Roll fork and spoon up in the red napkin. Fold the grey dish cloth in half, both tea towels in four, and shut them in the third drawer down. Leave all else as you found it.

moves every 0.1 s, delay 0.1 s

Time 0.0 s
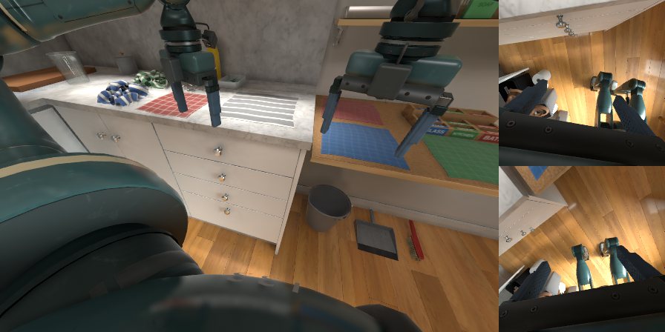C542 R550543313500600500580500440110e591500251 L472545340500600499580500439110e406506308 E538542

hold
E491498
E468494
E436487
E402481
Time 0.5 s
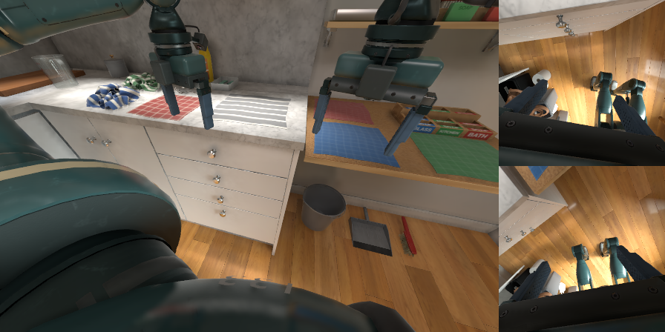C541 R544543315500600500584500446110e590500256 L464545338500600499583500445110e401506301 E534541

E375475
E361473
E360472
E374475
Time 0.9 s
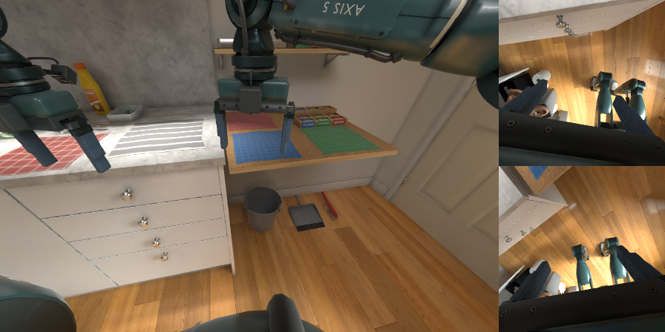C536 R495545323500600500600500495110e564502294 L415548303500600499600500493110e378508239 E505535

E400480
E437487
hold
hold
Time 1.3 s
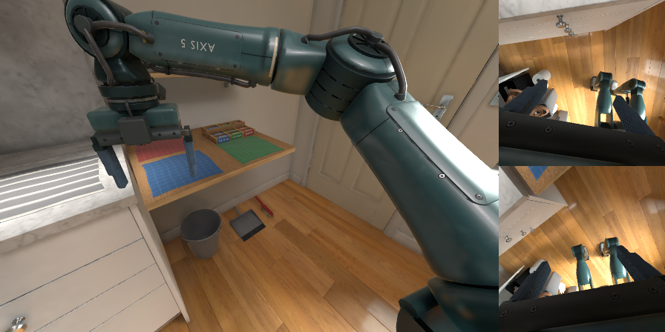C531 R457547311500600500594500535110e532504312 L392550260501600500594500534110e383510187 E481530

hold
hold
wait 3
E510500
E531500
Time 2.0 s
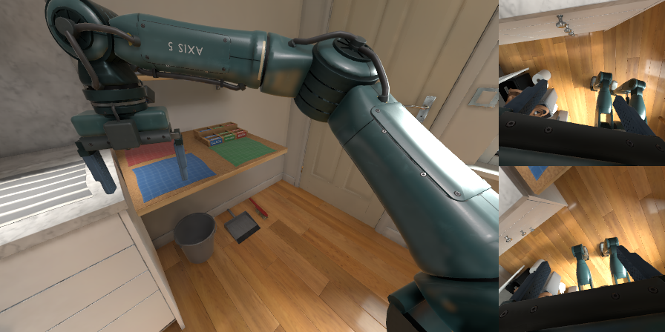C531 R455547310500600500593500537110e530505313 L391550257501600500593500536110e384510184 E480530

E560500
E591500
E620500
E643500
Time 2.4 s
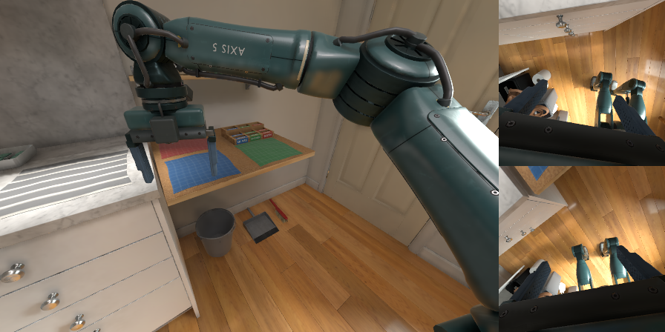C531 R473547318500600500598500518110e547505306 L400550279501600500599500517110e378510209 E492530

E658500
E665500
E663500
E653500
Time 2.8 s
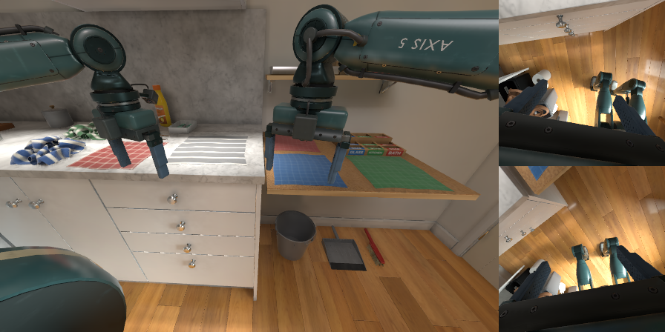C531 R542547315500600500585500448110e589505257 L462550335500600499585500447110e399510297 E533530

E634500
E608500
E578500
E545500
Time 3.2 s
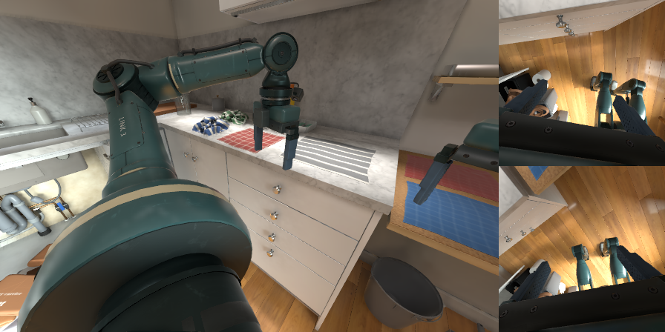C531 R581547285500600500549500413110e593505211 L521550342500600499547500412110e448510339 E563530

hold
hold
hold
hold
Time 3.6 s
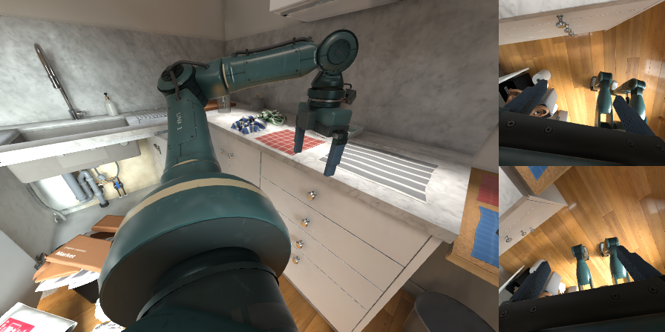C531 R589547272500600500535500406110e590505198 L539550338500600499533500406110e466510347 E572530

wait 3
R500496500e500496500 L500496500e500496500
R500491500e500491500 L500491500e500491500
R500484500e500484500 L500484500e500484500
R500479500e500480500 L500479500e500480500
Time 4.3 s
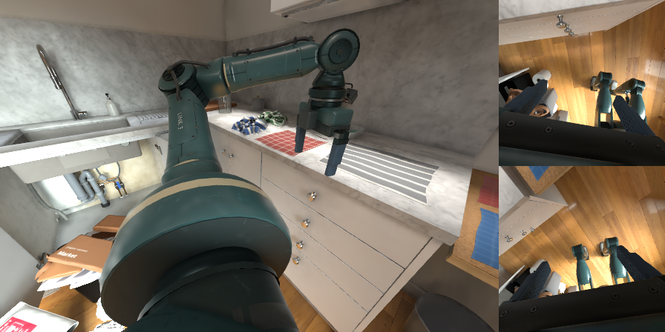C531 R589547272500600500534500406110e590504197 L539550338500600499533500406110e466510347 E572530

R500474500e499477500 L500474500e500476499
R500474500e499477501 L500474500e500476498
R500477500e499478500 L500477500e500478499
R500479500e500479500 L500479500e500479500
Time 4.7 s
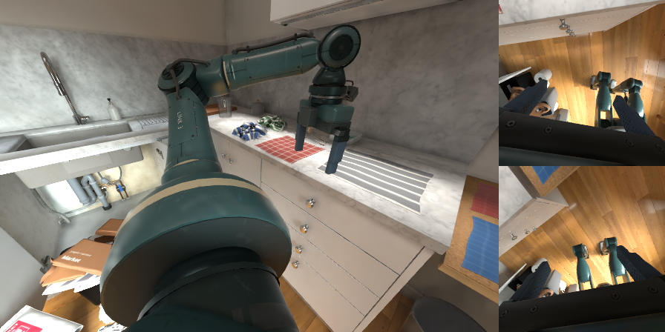C531 R589546272500600500534500406110e589504198 L539548338500600499533500406110e466510346 E572530

R500480500e500479500 L500480500e500479500
R500479500e500479500 L500479500e500479500
R500481500e501480500 L500480500e500480500
R500480500e501480500 L500480500e500480500
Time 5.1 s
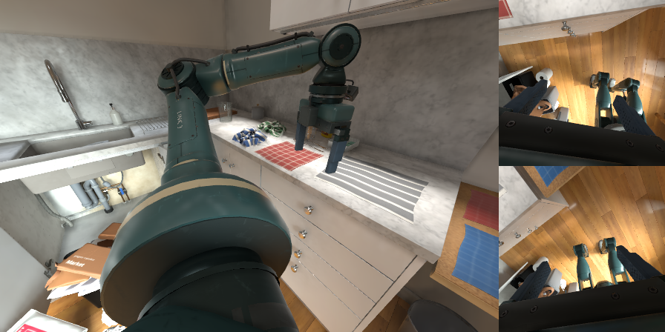C531 R589546272500600500534500406110e589504198 L539548338500600499533500406110e466509346 E572530

R500480500e500480500 L500480500e500480500
R500479500e500479500 L500480500e500480500
R500479500e500479500 L500479500e500479500
R500480500e500479500 L500479500e500479500
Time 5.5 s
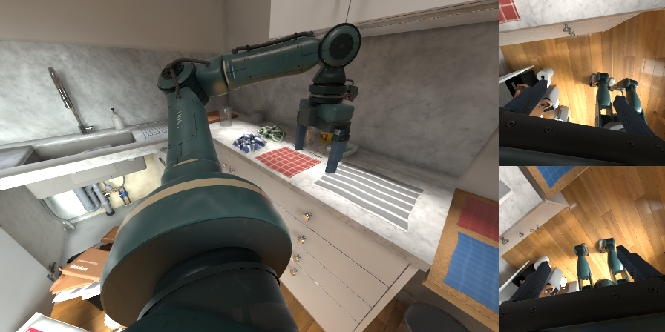C531 R589546272500600500534500406110e589504198 L539548338500600499533500406110e466509346 E572530

R500480500e500480500 L500480500e500479500
R500480500e500480500 L500481500e500480500
R500482500e501480500 L500482500e500481501
R500487500e502482499 L500486500e500484502
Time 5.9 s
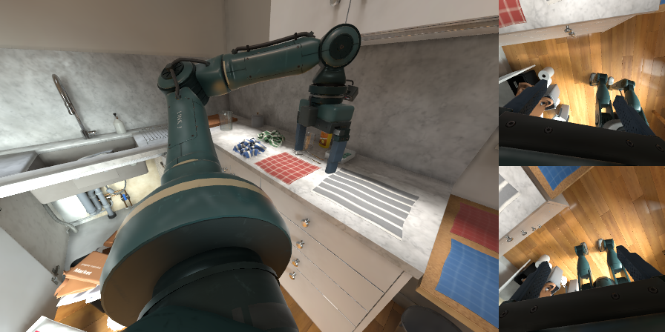C531 R589546272500600500534500406110e589504198 L539548338500600499533500406110e466509346 E572530

R500493500e502489499 L500493500e500490502
hold
hold
hold
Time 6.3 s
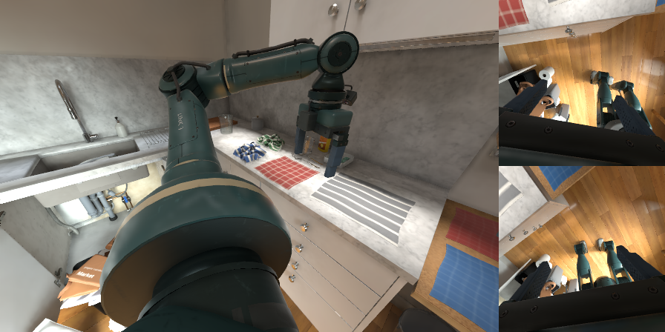C531 R589548272500600500534500406110e590505197 L539551338500600499533500406110e466511347 E572530

hold
hold
B500501500
B501504502
B503508503
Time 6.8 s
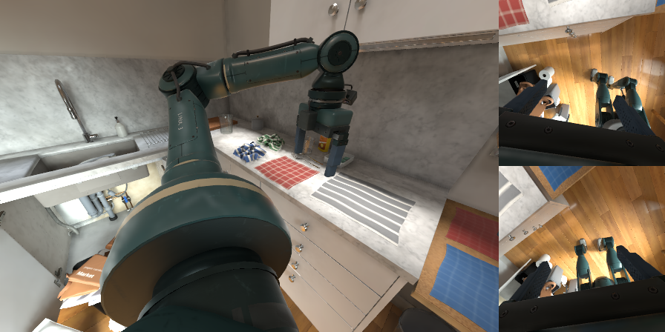C530 R589548272500600500534500406110e590505198 L539550338500600499533500406110e466511347 E572530

B504512505
B505516507
L500500500 B506520509
B507523509
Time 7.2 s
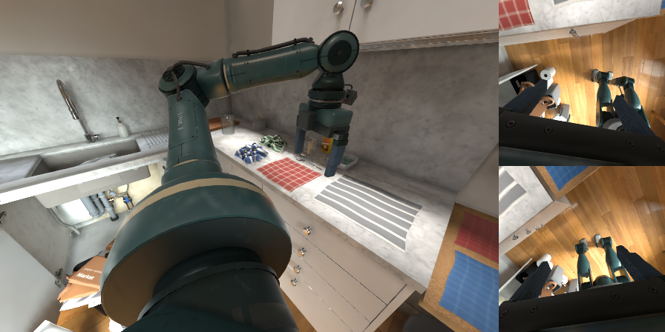C530 R589548272500600500534500406110e590505198 L539550338500600499533500406110e466511347 E572530

B508527511
B510530512
B511533514
B511535514
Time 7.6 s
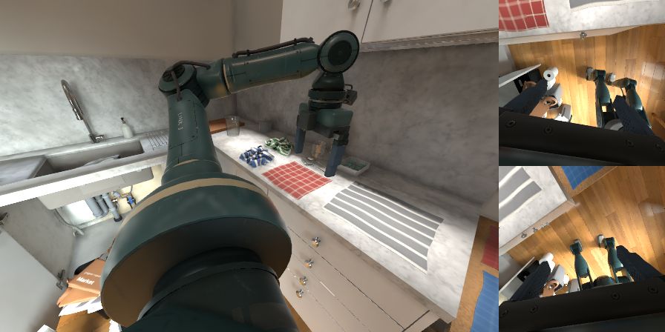C530 R589548272500600500534500406110e590505198 L539550338500600499533500406110e466511347 E572530

B511536515
B511537516
B512539516
B512539516
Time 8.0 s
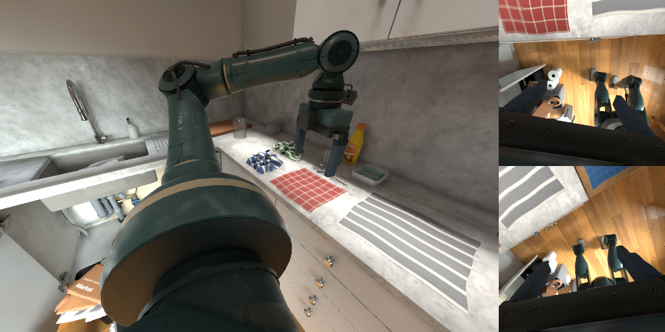C530 R589548272500600500534500406110e590505198 L539550338500600499533500406110e466511347 E572530

B512539516
B511538516
B511538516
B511536515
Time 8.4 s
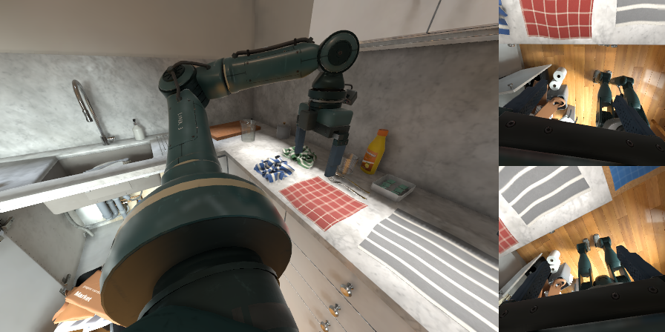C531 R589548272500600500534500406110e590505198 L539550338500600499533499406110e466511347 E572530

B511535514
B510532513
B509530512
B508526511
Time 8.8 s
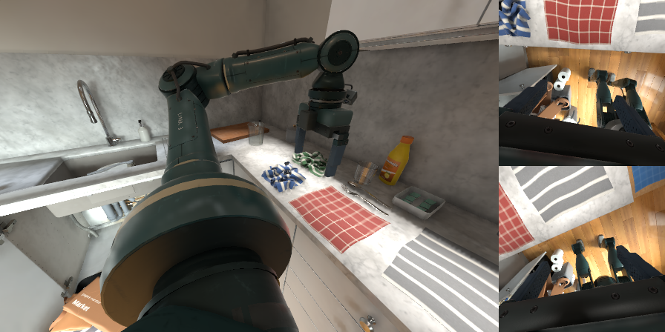C531 R589548272500600500534500406110e590505197 L539550338500600499533499406110e466511347 E572530

B508524510
B507520509
B505516507
B503512505
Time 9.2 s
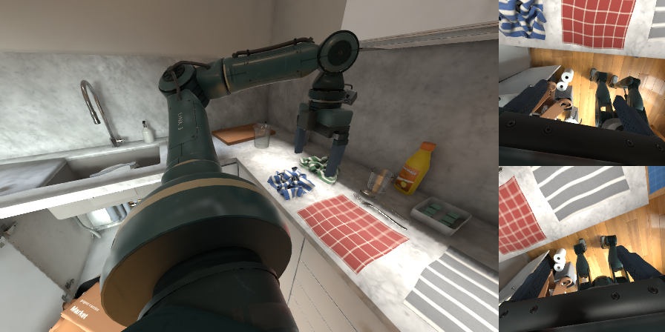C531 R589548272500600499534500406110e590505198 L539550338500600499533499406110e466511347 E572530

B502508503
hold
B501501501
B501501501
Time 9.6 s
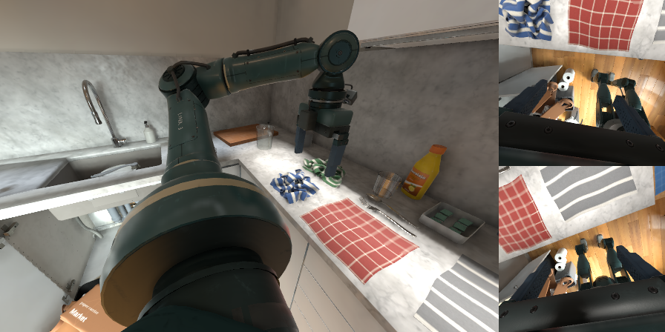C531 R589548272500600499534500406110e590505197 L539550338500600499533499406110e466511347 E572530

B501502501
B501503501
B501505501
B502506502
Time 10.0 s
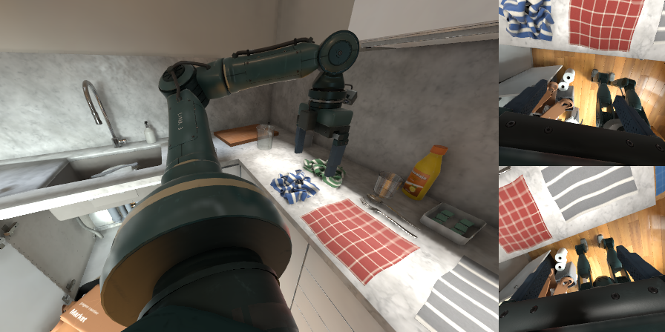C531 R589548272500600500534500406110e590505197 L539550338500600499533500406110e466511347 E572530

B502506503
B502506503
B502507503
B503509503
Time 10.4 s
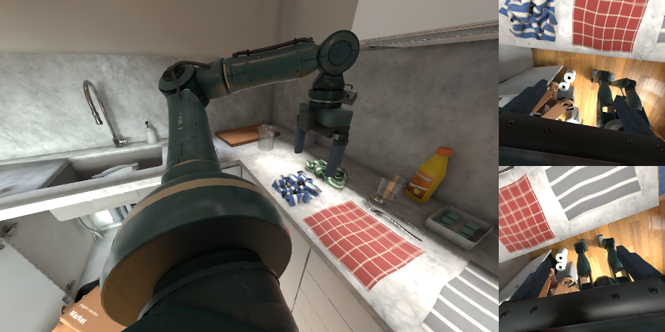C531 R589548272500600500534500406110e590505197 L539550338500600499533500406110e466511347 E572530

B503509504
B503509504
B503510504
B503510504
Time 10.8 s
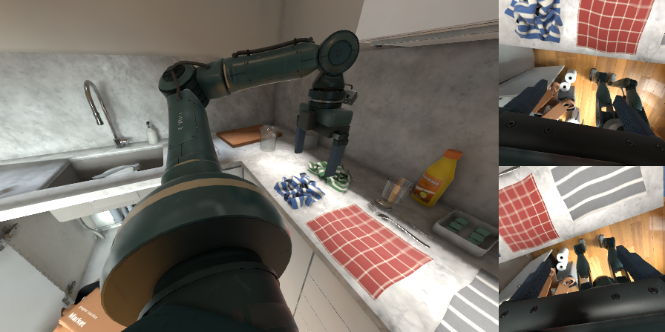C531 R589548272500600500534500406110e590505197 L539550338500600499533499406110e466511347 E572530

B503510504
B503510504
B503511504
B503511505
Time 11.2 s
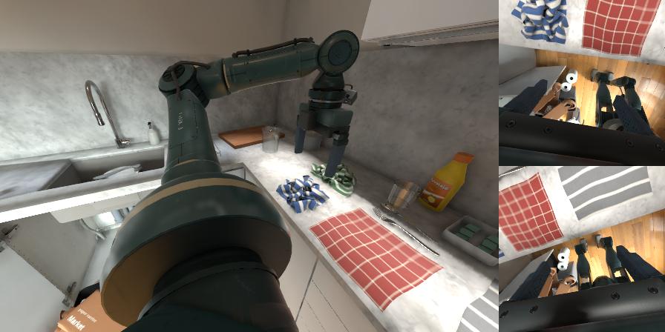C531 R589548272500600500534500406110e590505197 L539550338500600499533500406110e466511347 E572530

B504510505
B504510504
B503509504
B502509504
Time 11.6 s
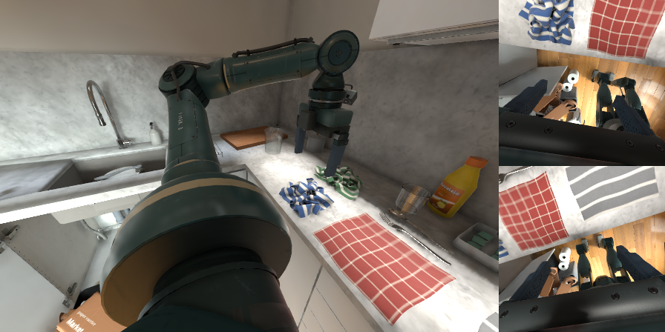C531 R589548272500600500534500406110e590505198 L539550338500600499533500406110e466511347 E572530

B502508503
B503508503
B503507503
B502507503
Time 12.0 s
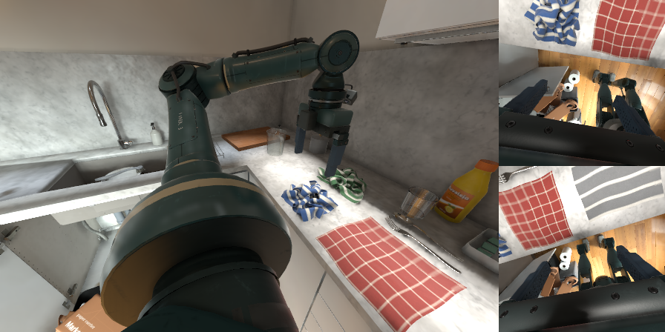C531 R589548272500600500534500406110e590505197 L539550338500600499533499406110e466511347 E572530

B502506502
B501505502
B501503502
B501502501
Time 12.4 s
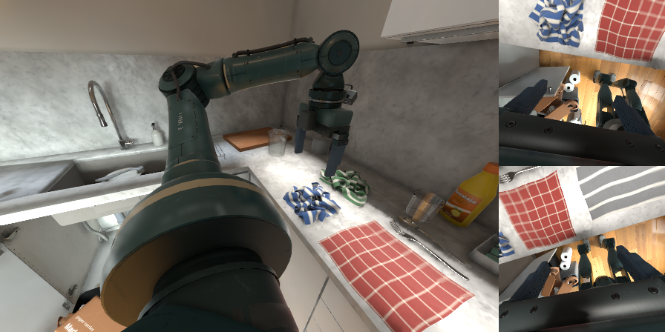C531 R589548272500600500534500406110e590505197 L539550338500600499533499406110e466511347 E572530

B501502500
hold
hold
hold
